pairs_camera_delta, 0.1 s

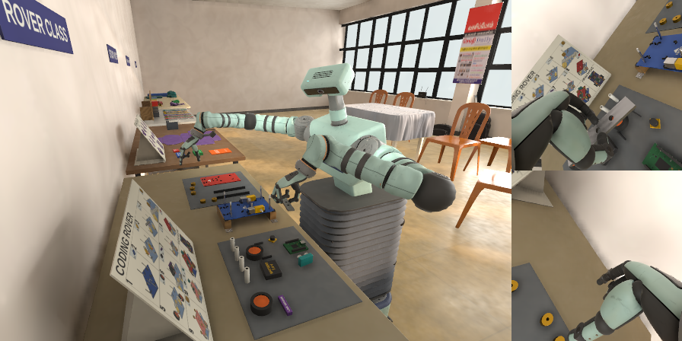R -304 -43 1237, 1 94 35, -82 21 -54, 52, tips 13 -5 104, 13 83 105, 6 37 62. L 92 103 828, 2 94 35, 99 -6 13, 8, tips 15 -24 91, 15 -52 91, 5 -38 53. Base. Camera 560, -1 -94 -35

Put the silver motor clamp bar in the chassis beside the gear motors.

R: position x=+0 y=+0 z=+0 rotation rx=-0.1 ry=+0.0 rz=+0.1 grip=+2 thumb thumb_x=+0 thumb_y=-2 thumb_z=+0 index index_x=+3 index_y=+3 index_z=+0 middle middle_x=-2 middle_y=+3 middle_z=+17 | L: position x=+0 y=+0 z=+0 grip=-8 thumb thumb_x=+0 thumb_y=-6 thumb_z=-2 index index_x=+1 index_y=+6 index_z=-3 middle middle_x=+0 middle_y=+0 middle_z=+1 | base forward=+0 left=+0 turn_left=+0.0
